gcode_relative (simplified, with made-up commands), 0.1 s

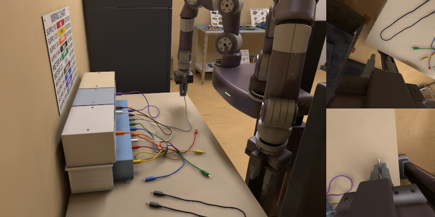R 217 -358 884, -4 -17 -98, -100 -1 4, 11. L 200 445 956, -10 -18 -98, 41 -90 12, 32. Base. Camera 551 933 1415, -15 -89 -43, -99 16 1

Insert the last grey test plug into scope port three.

T1 G91 G1 X11.1 Y3.1 Z13.4 A0.8 B1.1 C4.5 S0.0
